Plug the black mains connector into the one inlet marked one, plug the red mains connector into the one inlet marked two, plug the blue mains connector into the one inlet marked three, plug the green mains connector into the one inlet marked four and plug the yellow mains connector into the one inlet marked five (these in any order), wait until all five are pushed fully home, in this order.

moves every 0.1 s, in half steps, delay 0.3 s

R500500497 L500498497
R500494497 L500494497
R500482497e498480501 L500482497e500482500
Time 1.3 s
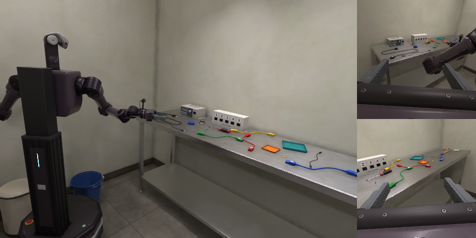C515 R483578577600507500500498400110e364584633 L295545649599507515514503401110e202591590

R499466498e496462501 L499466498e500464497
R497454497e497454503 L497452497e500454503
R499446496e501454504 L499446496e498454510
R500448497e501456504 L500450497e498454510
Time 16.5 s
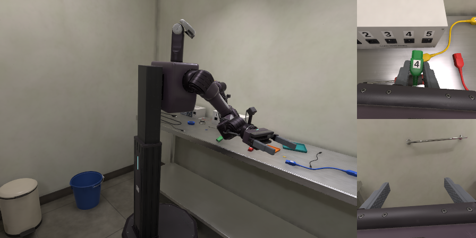C515 R590556406552507415415498447110e575563537 L605595644549576543566501425025e520513660

L510512509
L510506512
L505502509
hold
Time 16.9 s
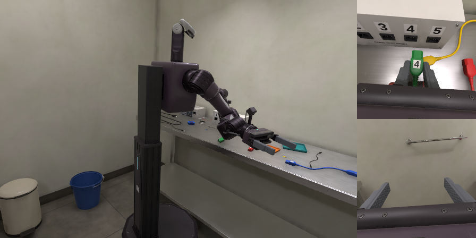C515 R589556406552507415415498447110e575563537 L608604647546576545569500428025e522518658

L498498501
hold
L497498500
hold
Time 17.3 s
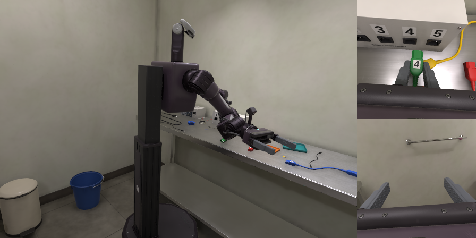C515 R589556406552507415415498447110e575563537 L609604648547576545569500428025e522518658

L495500504
L493504514502496499500
L492508522502494499500
L494506524500494500500
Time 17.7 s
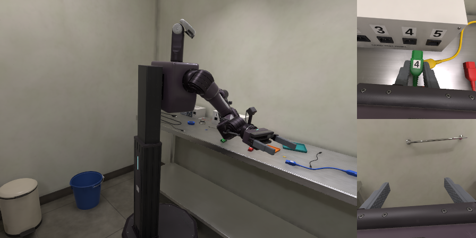C515 R589556406552507415415498447110e575563537 L609604648547576545569500428025e522518658

L497504521499496498500
L503500516
L503498510
L501498504
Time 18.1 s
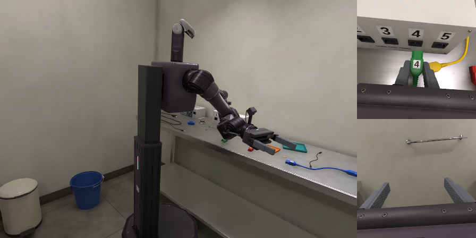C515 R589556406552507415415498447110e575563537 L609606653545576547572500430025e521519659

hold
hold
L501498504
L504498507
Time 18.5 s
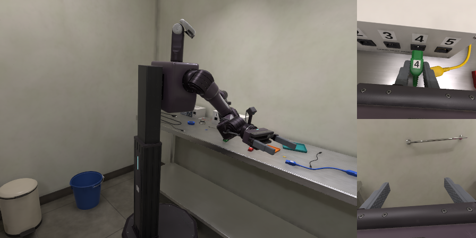C515 R589556406552507415415498447110e575563537 L609606654545576547572500431025e521519659

L505498509
L506498508
L506498508
L505498509502500499500
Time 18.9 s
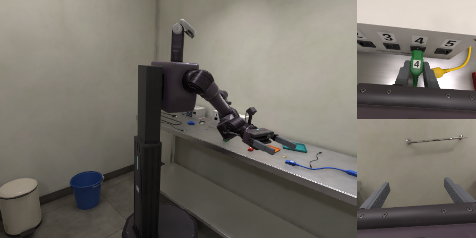C515 R589556406552507415415498447110e575563537 L610606655545576547572500431025e521519659

hold
hold
hold
L508498509
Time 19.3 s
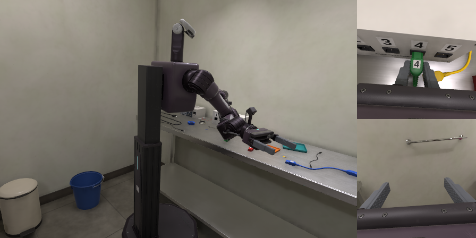C515 R589556406552507415415498447110e575563537 L612606657545576547572500431025e521519659

L513498515
L515498518
L517498520
L519498523
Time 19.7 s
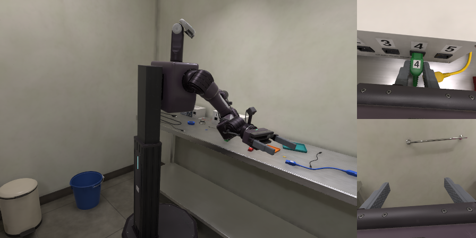C515 R589556406552507415415498447110e575563537 L613606658545576547572500431025e522519658

L522498526
hold
hold
L509498514
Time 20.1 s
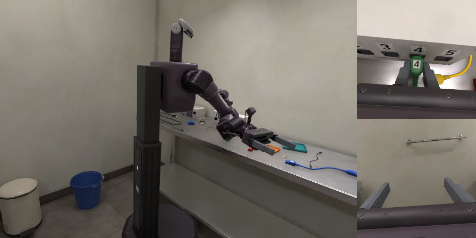C515 R589556405552507415415498447110e575563538 L613606658544577546572501430025e522520657

L504498507
L498498501
L495498497
L493498495
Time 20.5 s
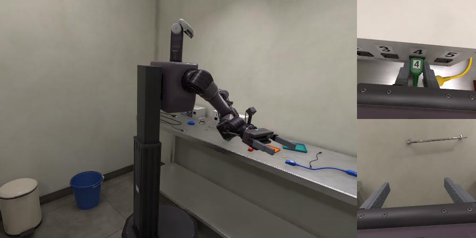C515 R589556406552507415415498447110e575562538 L614606659545576547572501430025e522520658

hold
hold
L495498497500500500515
L493498495500500500513
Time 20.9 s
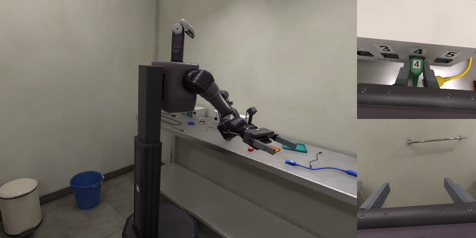C515 R590556406552507415415498447110e575563537 L614606659545575547572500431025e522519658

hold
hold
L496496501
hold
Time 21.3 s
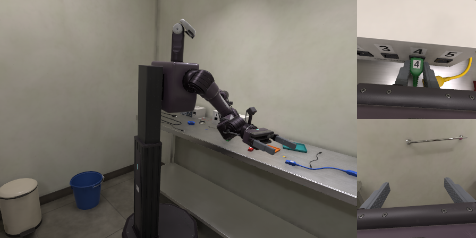C515 R589556406552507415415498447110e575563537 L613606658546576547572500430038e522519658

L496490501
L491472495
L487454490
L483448486500504503500e496470508
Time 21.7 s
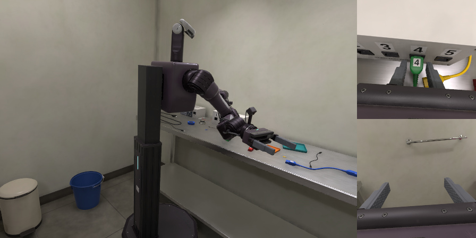C515 R589556406552507415415498447110e575563537 L613606658545575547572500430038e521519659

L480450485498514510503
L480456485497528515500
L480460485497540521504
L477462485495544525500
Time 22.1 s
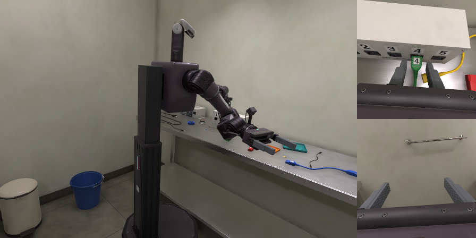C515 R589556406552507415415498447110e575563537 L610595655545577545568502427038e519513661

L476464486495544525500
L477468491495544525500
L479472494498546520504
L483478498500548510500
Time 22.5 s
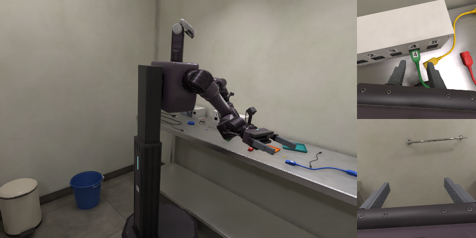C515 R589556406552507415415498447110e575563537 L606587652543586528541509409042e513506665

L484484503500550503500
L485490507500550500500
L488492510500550497503e463496518
L488496510502552496500e466498515
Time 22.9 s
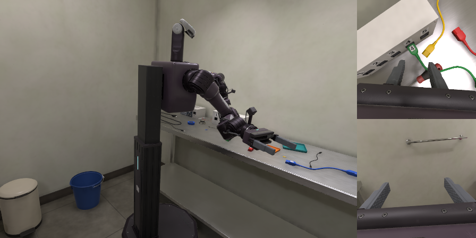C515 R589556406552507415415498447110e575563537 L602582651542590512505511401046e506502669

L488498510502552496500e467500514
L486498511502550496500e475500510
L486496511499550496503
L486498509493550498500
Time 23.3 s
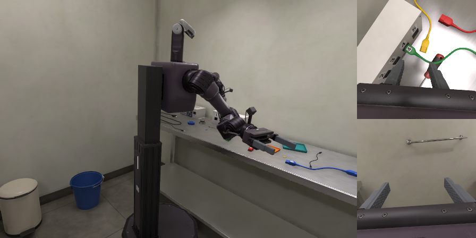C515 R589556406552507415415498447110e575563537 L600582654545589496467513407049e498501673

L486498509489550499500
L485498507487550500500
L482500507486550502500
L482498507486548502500
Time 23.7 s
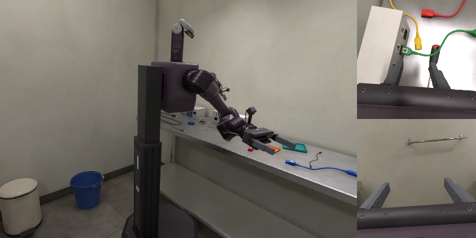C515 R589556406552507415415498447110e575563537 L597581656542587475434510425052e494502674

L482498507486548502500
L482496507484548500500
L484496506487544500500
L485496504490538500500
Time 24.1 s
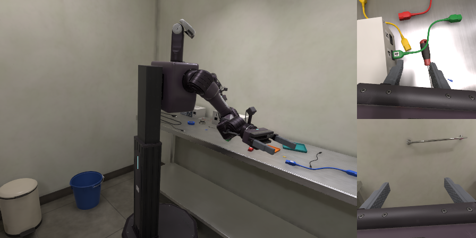C515 R589556406552507415415498447110e575563537 L594581658527584453411503454052e501501671

L487496503492528499500
L491496502494516499500
L493498501
L494500499500502500500
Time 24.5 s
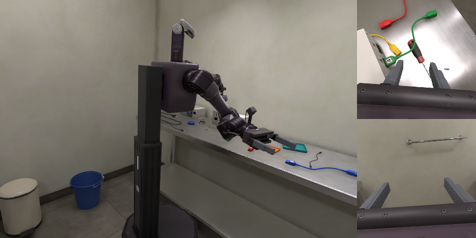C515 R589556406552507415415498447110e575563537 L591581659512579440402500481052e512500665

hold
hold
hold
hold
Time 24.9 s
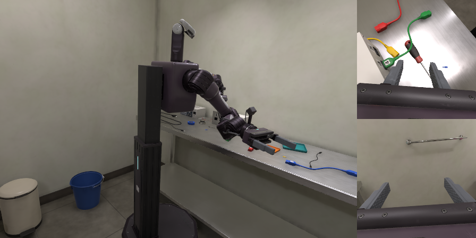C515 R589556406552507415415498447110e575563537 L591581660510579439401500484052e513500664

L497498497
hold
L497500497
hold
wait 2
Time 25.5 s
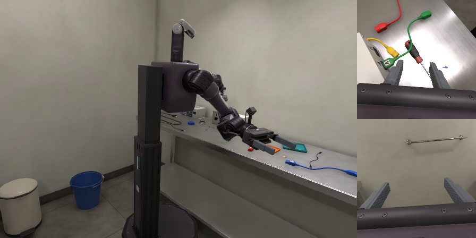C515 R589556406552507415415498447110e575563537 L591581659510579439401500484052e513500664

B500500497
B499502490
B498503478
B496505467
L496496498 B495507457
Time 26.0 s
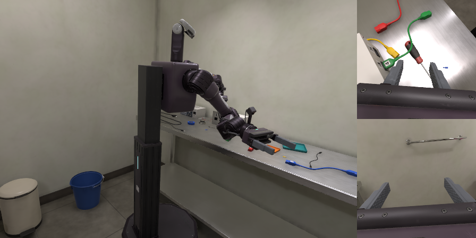C515 R587556405551507414414498449110e575563536 L592581658509579439401500485052e515500664

B495508447
B495509439
B494510433
B493511428
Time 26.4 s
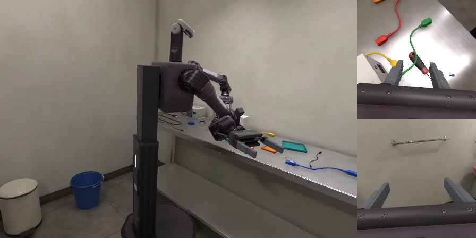C515 R565556394540507409408498460110e570563526 L602581645502579438400500498052e526499660

B493511425
B493512423
B492512423
B493511425
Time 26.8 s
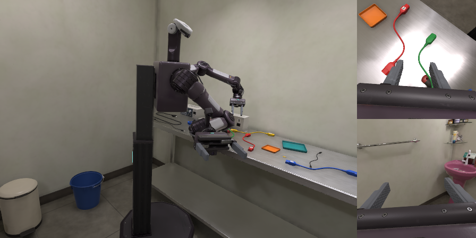C515 R526556383519507402402498481110e558563510 L616581619488579439402500519052e545499651

B493510429
B494510434
B494509441
B495508450
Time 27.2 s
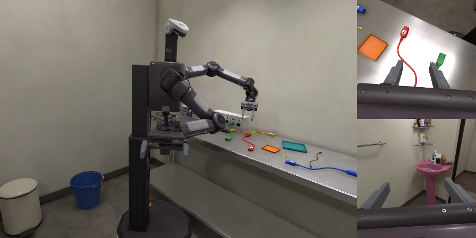C515 R482556381496507400400498503110e543563497 L624581590475579444409500541052e562499637

B496506459
B497505469
B498503480
B499501492
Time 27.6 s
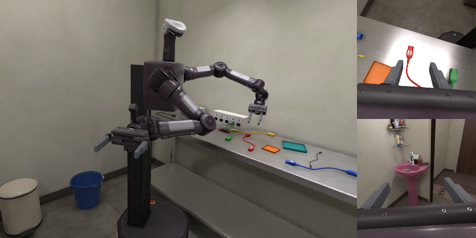C515 R452556385481507402402498519110e531563490 L625581569466579449417500555052e572500625

hold
hold
hold
hold
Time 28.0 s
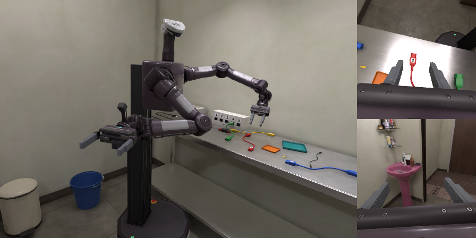C515 R445556387477507403403498523110e528563489 L625581565464579450419500558052e574500622

L504516505498498494500
L514538507497498487500
L522566508495496478500
L524582504492494475500
L503586495499500496500
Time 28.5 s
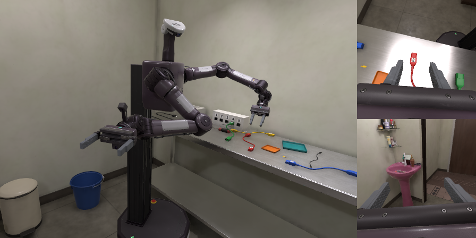C515 R445556386477507403403498523110e528563489 L626583565467579449418503557052e574502624

L483574483505508519500
L477550475507510520500
L481528480506506513500
L488510492502502506500
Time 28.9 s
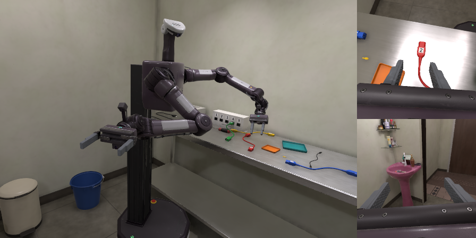C515 R445556387477507403403498523110e528563489 L629601565472580447419510557052e575513620

hold
L495498504500500500500
hold
L497502500500500500494
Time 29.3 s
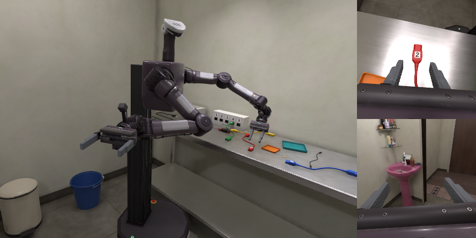C515 R446556386477507403403498523110e528563489 L626606561463579451421500561052e576517613

L489512493
L482522484500500500490
L479526481
L482526481
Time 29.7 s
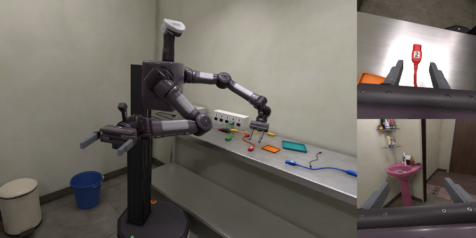C515 R446556386477507403403498523110e528563489 L626607561463579451421500561052e576518613

L486526486
L488526489
L490522491
L489518493
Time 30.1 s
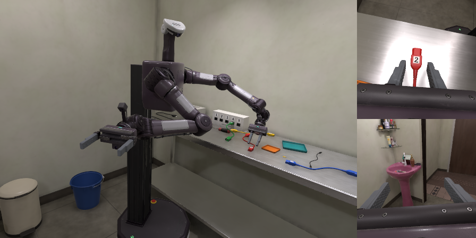C515 R446556386477507403403498523110e528563489 L622613556463579451421500561042e575521611

L493508498
L496502501
hold
L497498503500500500460
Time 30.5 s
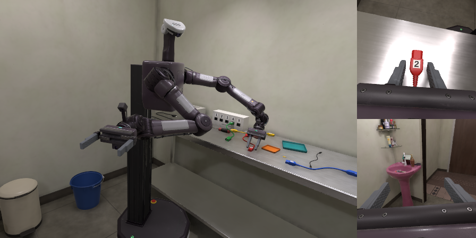C515 R446556386477507403403498523110e528563489 L621618554463579451421500561042e575524610

L496498501500500500460
L497498500500500500460
hold
L497498503
L497498503500500500471
hold
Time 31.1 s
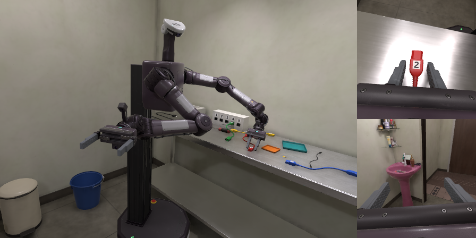C515 R446556386477507403403498523110e528563489 L621618554463579451421500561036e575524610

hold
L497496503
L497478503
L497460503
L497456503
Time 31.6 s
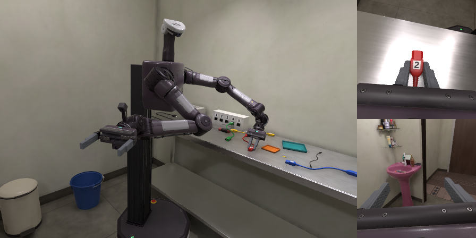C515 R446556386477507403403498523110e528563489 L621618554462579451421500561025e575524610

L497464503
L497480503
hold
hold
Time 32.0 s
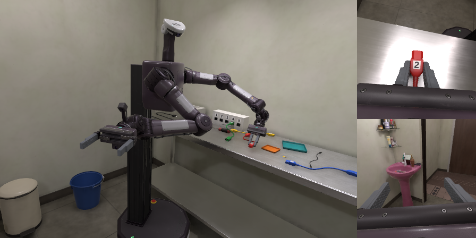C515 R445556387477507403403498523110e528563489 L621610554463579451421500561025e576518613

L498498501
hold
hold
L498478504
L502452509
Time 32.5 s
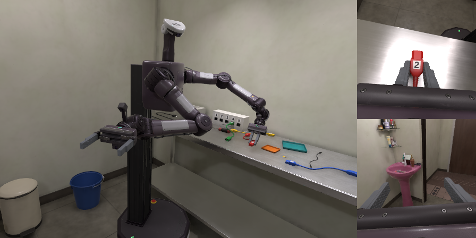C515 R446556386477507403403498523110e528563489 L621610554462579451421500561025e576517613

L506426513
L504414515500496500500
L505426512503480495500e492462550
L504448507505464488500e485480582
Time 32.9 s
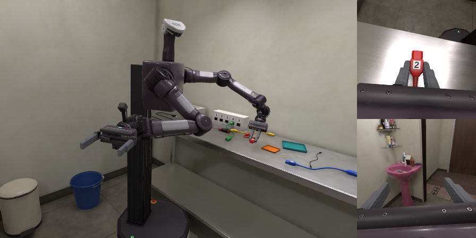C515 R446556386477507403403498523110e528563489 L622600556463579451421500561025e576511616

L505456506507456484500
L508454506507454484500
L506456508508454485500
L505456506508454485500
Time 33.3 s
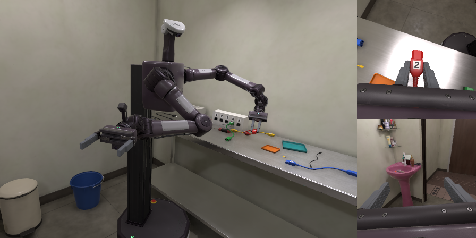C515 R446556386477507403403498523110e528563489 L623587557481583448409505541025e572504633

L507456505507454484500
L506456508507454486500
L506454511506454492500
L505452509506454501500
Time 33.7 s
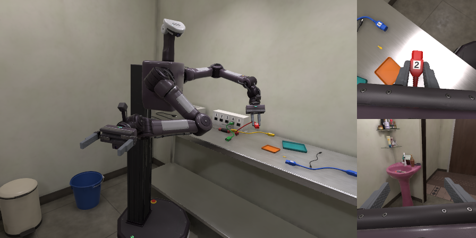C515 R446556387477507403403498523110e528563489 L625578559510587451401515507025e566502646

L505452509505452506500
L505452509504452507500
L505454512504452507500
L503458516505452506500
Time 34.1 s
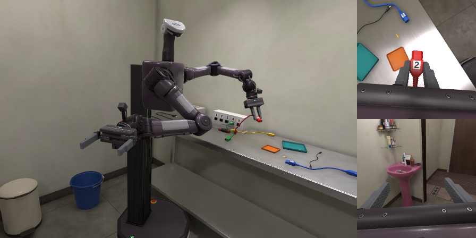C515 R446556387477507403403498523110e528563489 L627568561527588461405517473025e564498648

L502464522504452505500
L503472529503450503500
L502480537500450503500
L500486541500452503500e498484494
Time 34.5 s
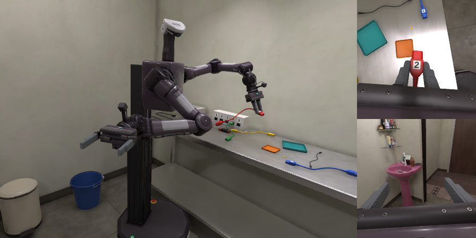C515 R446556386477507403403498523110e528563489 L628559564535590475421514440025e565494644

L498492548501452502500e493474495
L498496551500452500500e491468495
L498498554497452497500e486466499
L498498554498452494500e486470502
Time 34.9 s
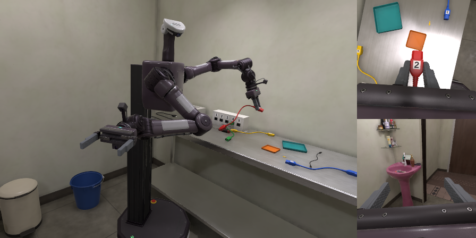C515 R446556387477507403403498523110e528563489 L629556573540591489448513416025e564490644

L498498551494454489500e488486510
L500498550492456484500e487498521
L498500551489456481500
L498498551489458481500
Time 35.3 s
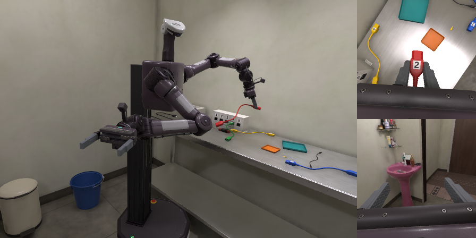C515 R445556386477507403403498523110e528563489 L629556584546589502482512402025e560484646

L499498545490462482500e490498513
L497498537493468485500e491486502
L496496524495478491500e494488499
L496498514496488495500
